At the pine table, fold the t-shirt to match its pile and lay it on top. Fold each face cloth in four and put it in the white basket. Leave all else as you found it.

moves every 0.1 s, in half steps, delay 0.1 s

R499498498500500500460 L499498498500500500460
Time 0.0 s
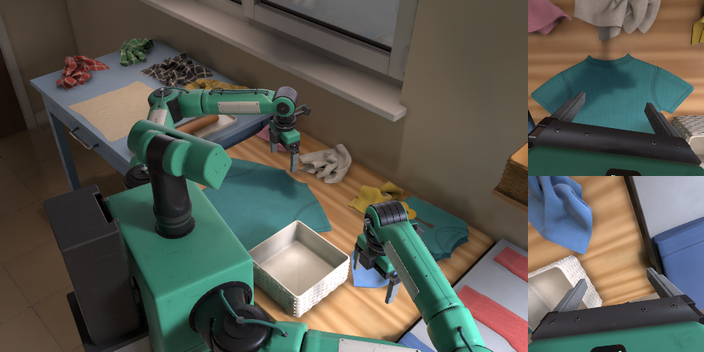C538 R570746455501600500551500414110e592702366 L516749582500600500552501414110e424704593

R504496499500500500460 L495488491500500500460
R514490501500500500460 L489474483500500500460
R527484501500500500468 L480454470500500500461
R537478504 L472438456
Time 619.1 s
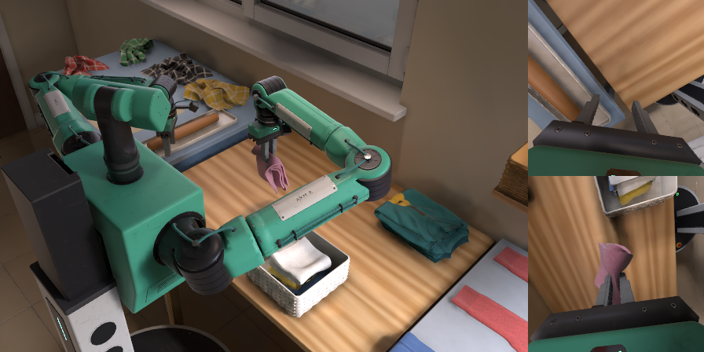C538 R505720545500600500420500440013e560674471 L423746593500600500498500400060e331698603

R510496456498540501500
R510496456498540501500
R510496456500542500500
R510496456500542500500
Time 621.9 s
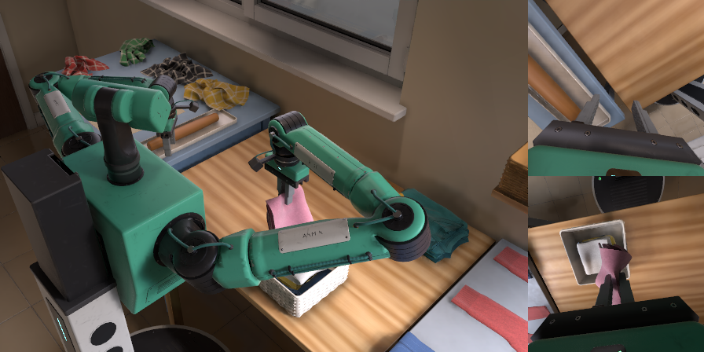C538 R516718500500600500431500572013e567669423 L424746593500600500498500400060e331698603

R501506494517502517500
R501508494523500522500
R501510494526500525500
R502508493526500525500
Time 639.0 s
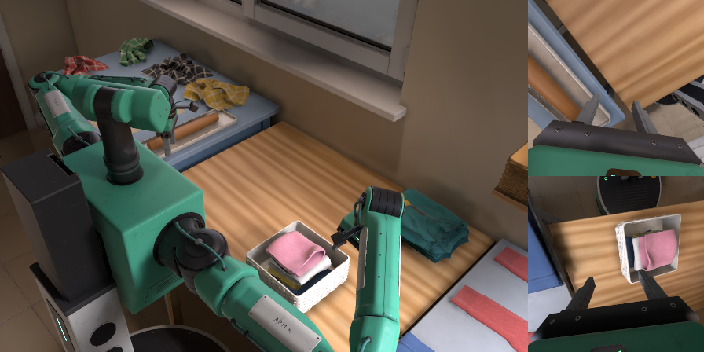C538 R553727456482597518433475570080e543699359 L424746593500600500498500400060e331697603

hold
hold
hold
hold
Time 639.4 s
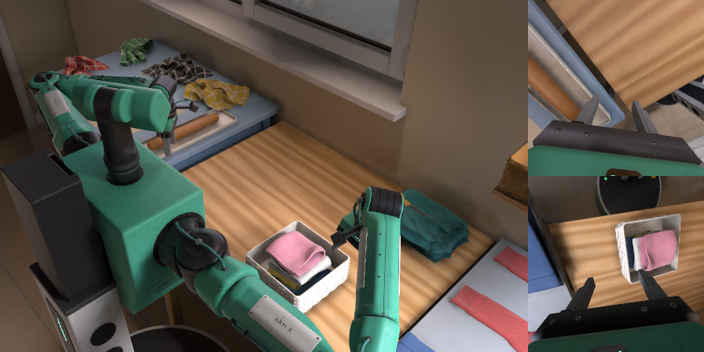C538 R553727456482597518433475570080e543699359 L424746593500600500498500400060e331697603

hold
hold
hold
hold
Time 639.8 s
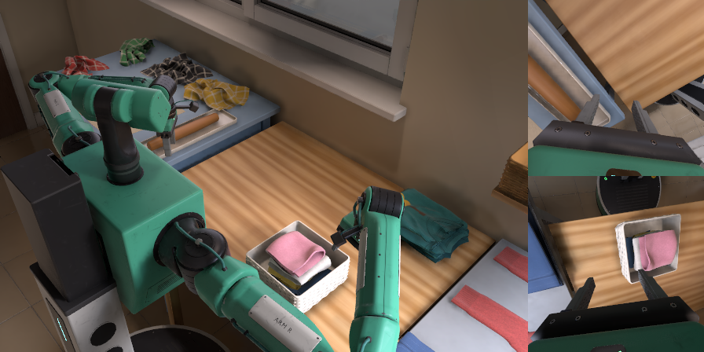C538 R553727456482597518433474570080e543699359 L424746593500600500498500400060e331697603

done
